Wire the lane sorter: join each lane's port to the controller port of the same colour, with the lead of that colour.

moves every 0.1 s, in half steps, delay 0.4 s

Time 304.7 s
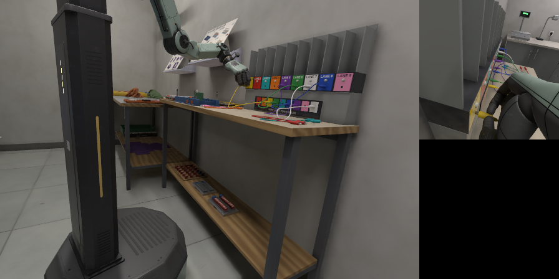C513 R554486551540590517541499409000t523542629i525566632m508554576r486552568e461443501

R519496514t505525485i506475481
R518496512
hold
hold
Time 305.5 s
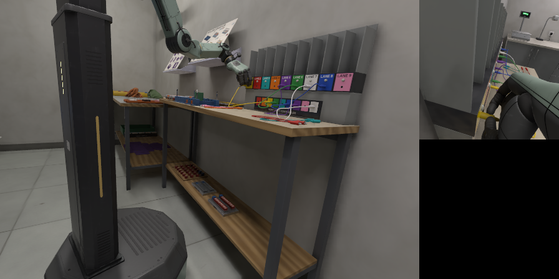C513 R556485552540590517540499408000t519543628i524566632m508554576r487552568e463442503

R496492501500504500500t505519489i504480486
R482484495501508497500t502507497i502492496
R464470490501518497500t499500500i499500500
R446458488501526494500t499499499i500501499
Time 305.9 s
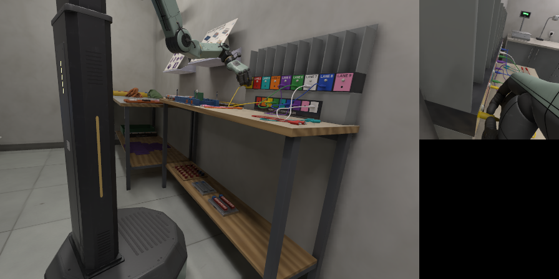C513 R556485552540590517540499408000t519543628i524566632m508554576r487552568e463442503

R434466506503520493500i499501499m500500501r500500501
R432494524503512493500t501495500i499507499m500499506r500498505
R447526529501512494500t502493501i499508499m500500507r500497508
R464552522501516497500t502492501i499509499m500500507r500497508
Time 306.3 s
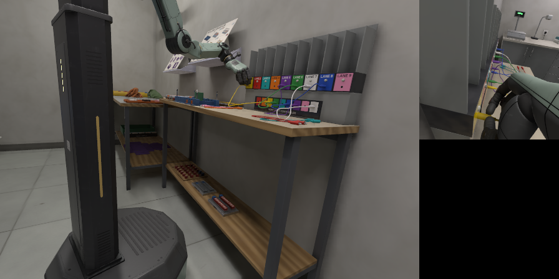C513 R552481551543589514531500405000t520544628i525565632m508554576r487552568e460442504

R482572512500518500500t501495500m499500507r500499506
R492584503500518500500t501499500m499499506
R497580492501516502500r500500502
R500566486501514502500m500500502
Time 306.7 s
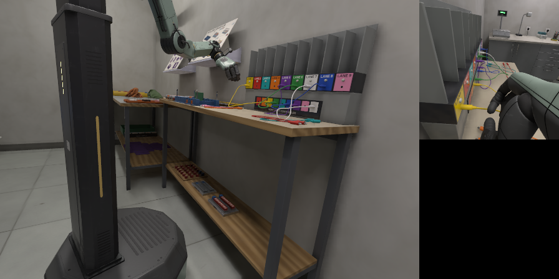C513 R539482555549587510520500402006t521538629i524573631m508553582r487549574e456442507

R502544470501508502500
R502522460
R499508469
hold
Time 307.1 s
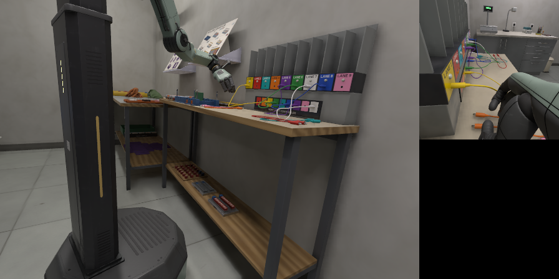C513 R537500555550586503507500400011t522535629i523578631m507552589r487548579e459439511

R500500500
hold
hold
hold
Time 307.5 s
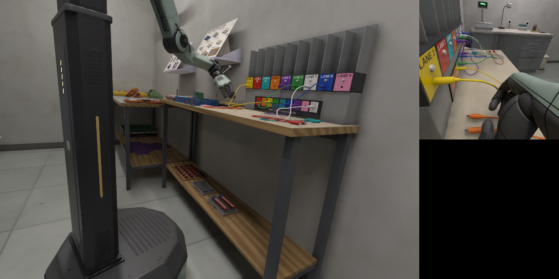C513 R538504548550587502504500400011t522535629i523578631m508552589r487548579e458442507

hold
R506514501
R511530502
R515538504500502500500
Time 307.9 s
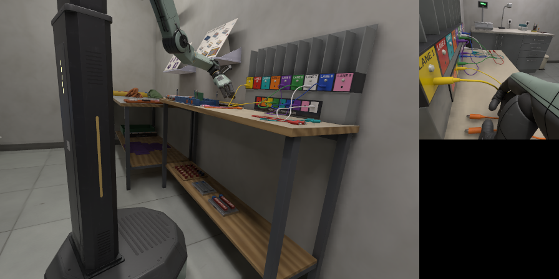C513 R538505548550587502504500400011t522535629i523578631m508552589r487548579e458442507

R513540505
R509538503
R503536501
R500528500
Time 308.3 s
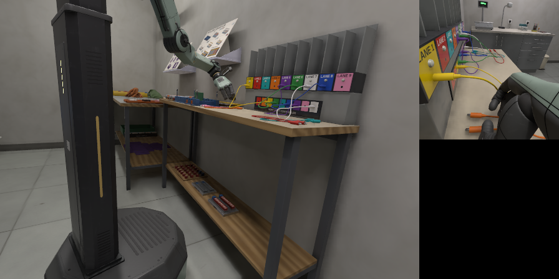C513 R539509548550587502504500400011t522535629i523578631m508552589r487548579e460439510

R497520499
R498510501
R500506500i500499499
hold
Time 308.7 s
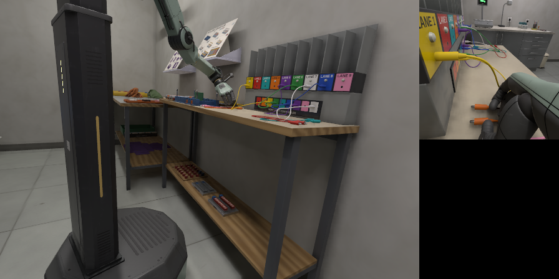C513 R541517549550587501503500400011t522535629i523578631m508552589r487548579e464435514

Ri500499500
hold
hold
Rt499499501
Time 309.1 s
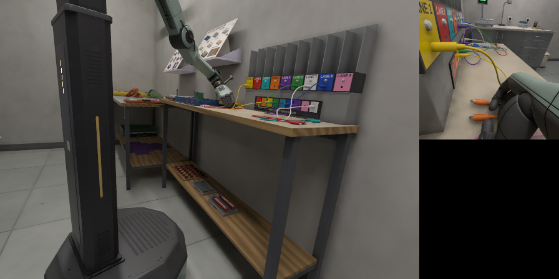C513 R541519549550586502504500400010t523536628i523577630m508552589r487548579e464435515

hold
hold
hold
Rt499501500i500497500
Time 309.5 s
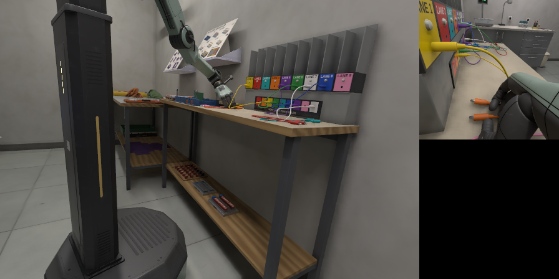C513 R541519549550587502504500400009t523536628i523577630m508552589r487548579e464435515

R501502497t499504500i500495500
hold
Rt500503500i501495500
R499502498i501495500
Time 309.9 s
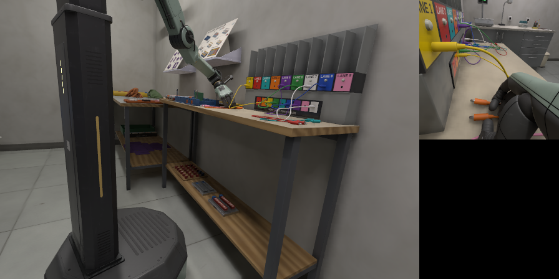C513 R541519549550587502504500400009t523536628i523577630m508552589r487548579e464435515

Rt500502500i501495500
Rt499503500i500495500
Rt499503500i500495500
Rt499504500i500495500
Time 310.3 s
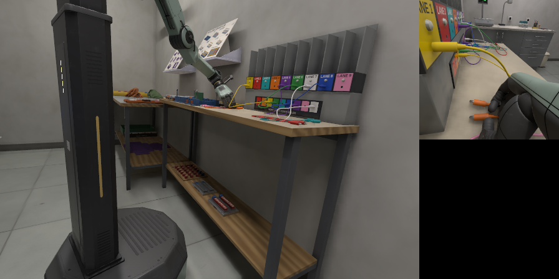C513 R541519549550587502504500400003t523540628i524572631m508552589r487548579e464435514

Rt499500500i500499499
Rt500504499i501496498m500500499r500500499
R499500498t501507497i502493496m500500496r500500496
R496486501500498500500t501509496i502491496
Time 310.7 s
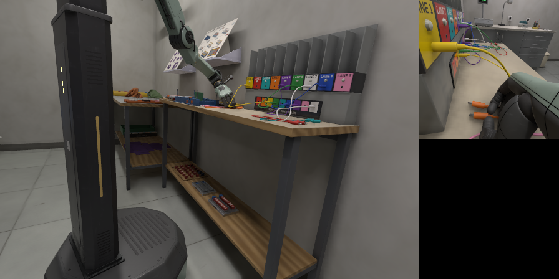C513 R541519549550587502504500400000t522542629i525566631m508552589r487548579e464435514

R488472503500494500500m500500496r500500496
R473464503500490500500t500507497i500494497m500500496r500500497
R462464501500486500500i500493496m500500496r500500497
R460466501499482498500t500508496i501492495m500500496r500501497
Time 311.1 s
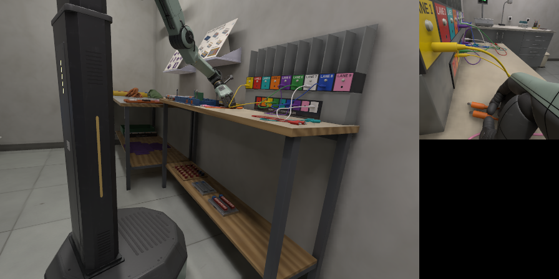C513 R541518549550587502504500400000t523542629i526565631m508553587r487548577e463436513

R461466492499480498500t501509496m500500496r500501497
R465466480500478500500m500500496r500501497
R468466474500478500500m500500497r500501497
R469464465499476498500m500501497
